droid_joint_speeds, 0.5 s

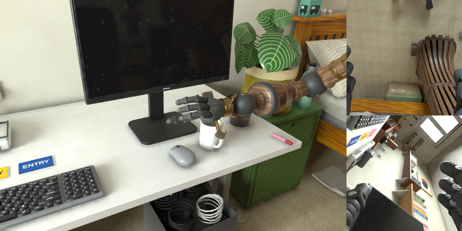R joints -3 43 98 -36 -10 32, 661 -490 182, 100 -8 1, 5 73 68, 90, tips 0 -55 145, 23 53 147, 0 53 147, -23 53 147. L joints 7 121 141 -64 71 -45, 331 332 305, 0 0 -100, 0 -100 0, 126, tips 0 76 145, 23 -74 147, 0 -74 147, -23 -74 147. Torso joints 668. Camera 1005 136 550, -41 -79 -46, -89 46 2

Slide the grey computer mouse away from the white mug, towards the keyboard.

[0.14, -0.19, 0.15, 0.48, -0.85, -0.63, 0.28, 0.000, 0.000, 0.000, 0.000, 0.000, 0.000, 0.000, 0.000, 0.000, 0.000, 0.000, 0.000, 0.00, 0.00, 0.00, 0.00, 0.00, 0.00, 0.00, 0.000, 0.000, 0.000, 0.000, 0.000, 0.000, 0.000, 0.000, 0.000, 0.000, 0.000, 0.000, 0.000]
